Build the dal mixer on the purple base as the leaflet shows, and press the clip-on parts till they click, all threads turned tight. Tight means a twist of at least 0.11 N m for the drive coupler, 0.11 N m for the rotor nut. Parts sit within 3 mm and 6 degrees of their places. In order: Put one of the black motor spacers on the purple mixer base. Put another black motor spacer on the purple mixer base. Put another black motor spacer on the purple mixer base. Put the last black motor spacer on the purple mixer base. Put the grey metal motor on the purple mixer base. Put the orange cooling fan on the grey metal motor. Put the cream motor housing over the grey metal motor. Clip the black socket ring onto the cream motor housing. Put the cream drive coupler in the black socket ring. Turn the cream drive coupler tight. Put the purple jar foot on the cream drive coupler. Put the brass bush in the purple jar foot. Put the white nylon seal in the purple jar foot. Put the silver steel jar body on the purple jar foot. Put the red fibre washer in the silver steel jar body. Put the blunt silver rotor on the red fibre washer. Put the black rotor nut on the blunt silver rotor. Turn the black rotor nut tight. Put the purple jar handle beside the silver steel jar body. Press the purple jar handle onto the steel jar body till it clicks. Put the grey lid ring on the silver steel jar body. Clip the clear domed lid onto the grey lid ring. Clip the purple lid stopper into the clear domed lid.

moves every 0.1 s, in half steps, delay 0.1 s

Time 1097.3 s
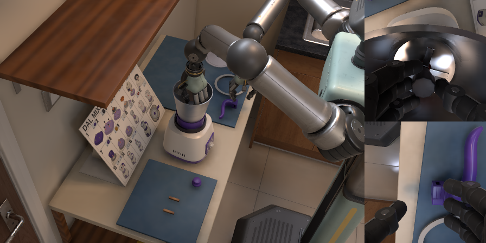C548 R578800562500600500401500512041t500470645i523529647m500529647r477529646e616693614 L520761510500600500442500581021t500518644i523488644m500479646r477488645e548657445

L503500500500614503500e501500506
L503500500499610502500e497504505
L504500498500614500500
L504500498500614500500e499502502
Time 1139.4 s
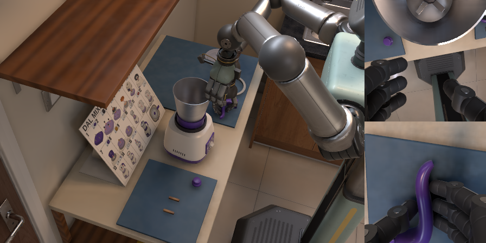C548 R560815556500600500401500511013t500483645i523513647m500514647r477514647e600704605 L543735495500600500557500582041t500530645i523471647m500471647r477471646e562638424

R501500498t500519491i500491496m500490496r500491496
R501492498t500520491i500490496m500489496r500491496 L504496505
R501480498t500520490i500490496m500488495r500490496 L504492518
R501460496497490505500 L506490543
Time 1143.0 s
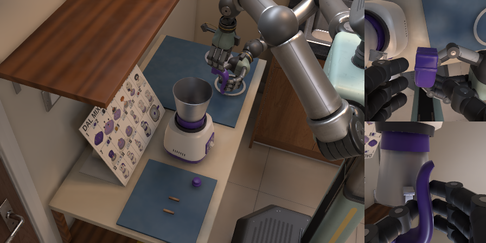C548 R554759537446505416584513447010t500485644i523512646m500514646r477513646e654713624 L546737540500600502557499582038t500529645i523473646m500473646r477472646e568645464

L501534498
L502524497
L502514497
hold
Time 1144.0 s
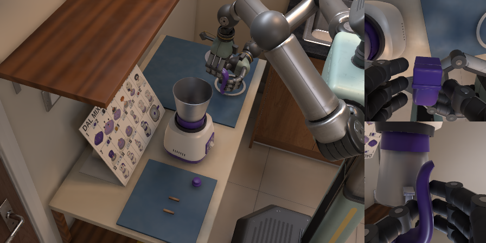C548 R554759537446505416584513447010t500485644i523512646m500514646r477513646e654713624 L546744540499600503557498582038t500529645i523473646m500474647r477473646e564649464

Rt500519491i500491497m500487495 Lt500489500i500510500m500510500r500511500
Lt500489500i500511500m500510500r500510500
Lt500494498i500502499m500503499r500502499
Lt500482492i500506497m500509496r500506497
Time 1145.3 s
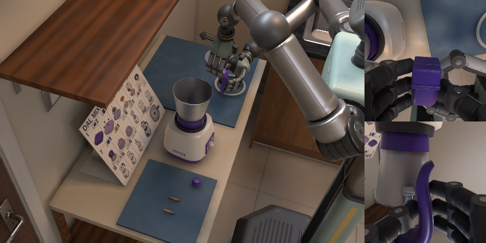C548 R554759537446505416584513447012t500484645i523513647m500514646r477514646e654713624 L546745540499600503557498582023t500521644i523480646m500480646r477481646e564649464

hold
Rt500500499i500501500m500501500r500501500
Rt500499500i500501500m500501500r500501500
Rt500496500i500505500m500505500r500505500
Rt500490500i500510500m500508500r500508500
Ri500510500m500508500r500508500
Rt500494500r500506500
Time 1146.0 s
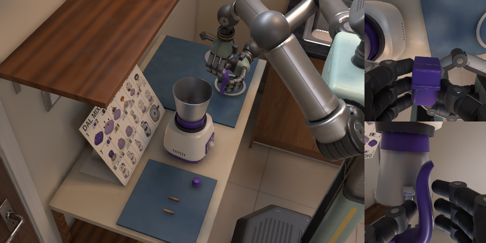C548 R554759537446505416584513447025t500478645i523520647m500521647r477520647e654713624 L546745540499600503557498582023t500521644i523480646m500480646r477481646e564649464

Rm500503500
hold
R505498503
R512498514
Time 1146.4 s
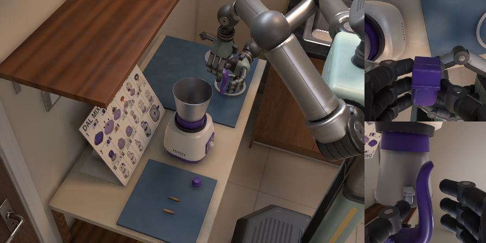C548 R554759537446505416584513447033t500474645i523525647m500525647r477525647e655713624 L546745540499600503557498582023t500521644i523480646m500480646r477481646e564649464

R524496529
R534494549497500498500
R532496548487506484500 L501494496500496500500
R519500528469514464500 L498488496500488500500
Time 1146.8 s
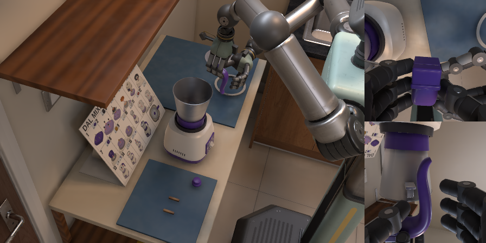C548 R559758546446505416584510446033t500474645i523525647m500525647r477525647e665711624 L546744540499600503556498583023t500521644i523480646m500480646r477481646e564649464

R504502508457518450500 L492484494500470500500
R498504499453520445500 L486480492500450500500
R498504499452520446500 L483478490501436498500
R500504500451520448500 L483478490500430497500
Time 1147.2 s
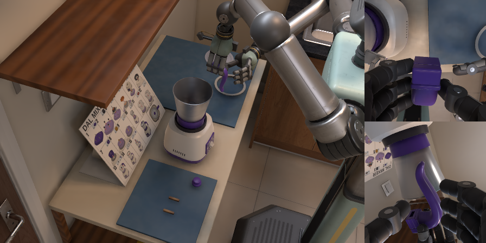C548 R560759548436502423571463440033t500474645i523525647m500525647r477525647e668712623 L543741539499600502531498595023t500521644i523480646m500480646r477481646e562650463

R502504501450520450500 L483478490498426499500
R502504501449518451500 L483478493498426499500
R500504500446518455500 L483480493501426498500
R498504499444518455500 L483482490501426498500
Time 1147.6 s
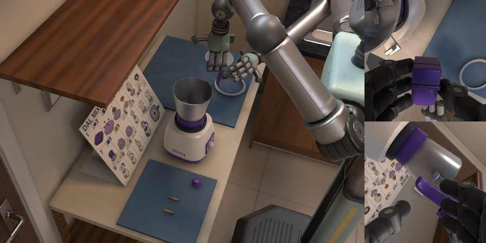C548 R559760550426500432541421455033t500474645i523525647m500525647r477525647e670714623 L539737538499600501477498597023t500521644i523480646m500480646r477481646e560652463

R498504499445518456500 L481480489498426499500e504502508
R500502497447518460500 L481482489498426499500e514496512
R501500498456516466500 L483486490498426499500e513496509
R503500500470510476500 L481492492500426500500e503504510
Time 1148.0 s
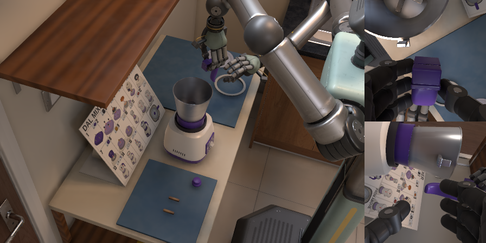C548 R558761550419499442512402485033t500474645i523525647m500525647r477525647e670715623 L535734536500600501434499575023t500521644i523480646m500480646r477481646e561652463

R501500498484506488500 L486510492500442500500e497506508
R500500497493502495500 L493536495500468500500e489514505
L499544494e487518505
L501532496
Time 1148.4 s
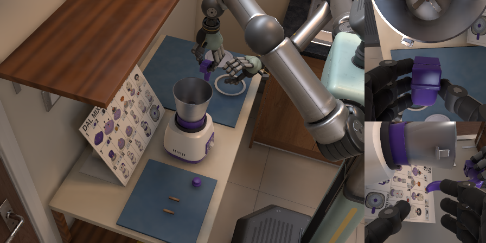C548 R558761551416500446500400500033t500474645i523525647m500525647r477525647e670715623 L532736536500600500409500542023t500521644i523480646m500480646r477481646e560653464

L502516497
hold
hold
R502498497 L502498497
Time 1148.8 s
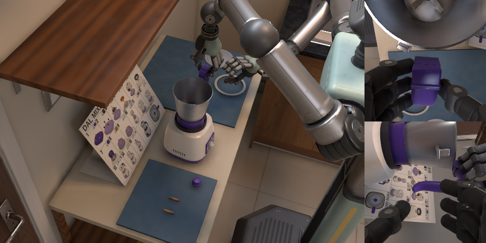C548 R558761551416500446500400500033t500474645i523525647m500525647r477525647e670715623 L532741535500600500409500542023t500521644i523480646m500480646r477481646e558655464

hold
Rt500497501i500504501m500503501r500504501
Rt500485504i500517503m500514503r500517503
Rt500472504i500547500m500531503r500550498
Rt500461501i500560491m500541500r500564488
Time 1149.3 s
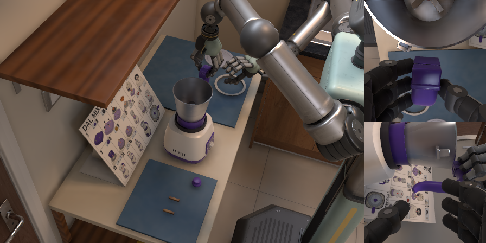C548 R558761551416500446500400500041t500470646i523530648m500529648r477530648e670715623 L532741535500600500409500542023t500521644i523480646m500480646r477481646e558655464

Rt500464497i500553483m500535496r500552484
Ri500534482m500521496r500532483
Rt500485496i500517487r500515489
Ri500509492r500509493
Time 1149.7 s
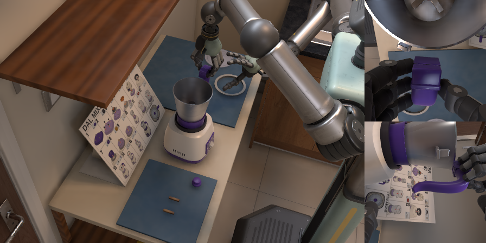C548 R558761551416500446500400500121t500432647i523593637m500571648r477594636e670715623 L532741535500600500409500542023t500521644i523480646m500480646r477481646e558655464

hold
Rt500502499i500503498m500497500 L506498495500504500500
Rt500507500m500493500 L513498489501514498500
Rt500510500m500490500 L524498480501528498500
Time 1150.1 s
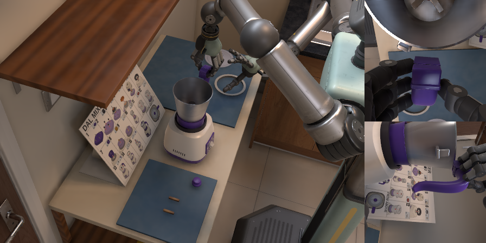C548 R558761551416500446500400500126t500425645i523602629m500573647r477603629e670715623 L532741535500600500410500543023t500521644i523480646m500480646r477481646e558655463

Rt500511500m500490500 L536498474501542498500
Rt500509500m500491500 L539498473501544498500
Rt500502501i500499501m500494501r500499501 L531496478501534498500i500516495m500520492r500516495
Rt500495499m500501499 L518498486500522497500
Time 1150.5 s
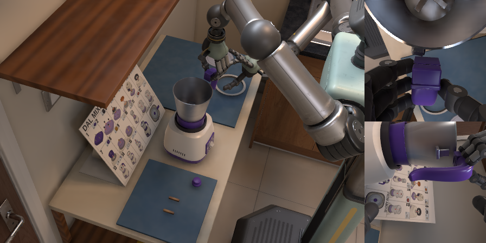C548 R558761551416500446500400500105t500438645i523603629m500561647r477603629e670715623 L538741531501600501424500565023t500521644i523480646m500480646r477481646e558651458

Rt500498499m500499499 L507498493
Rt500503499
Rt500506500
Rt500510501i500499501m500486501r500499501 L502498497
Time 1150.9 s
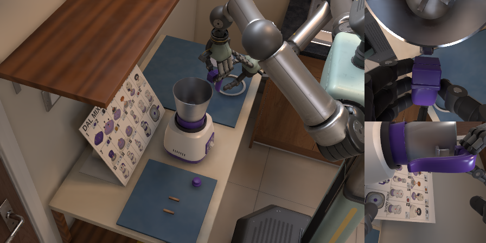C548 R558761551416500446500400500104t500436645i523602630m500558647r477602630e670715623 L541741530502600500431501572023t500521644i523480646m500480646r477481646e558650456

Rt500501500i500500499m500499500r500500499
Rt500501500m500498500
R501498496t500499499i500502498m500506499r500502498
Ri500502498m500504500r500502498
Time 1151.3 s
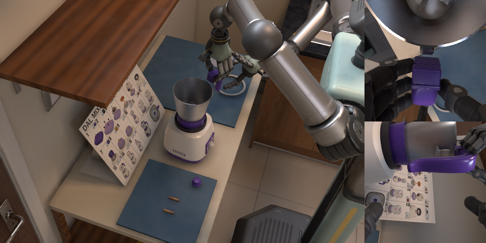C548 R558761551416500446500400500095t500441645i523599632m500554647r477599632e670715623 L541741530502600500431501572023t500521644i523480646m500480646r477481646e558650456

L502498497502500501500
R502498497i500504496r500504496
Ri500503498r500504496 L501498496
Rt500503500i500504497m500499500r500504497
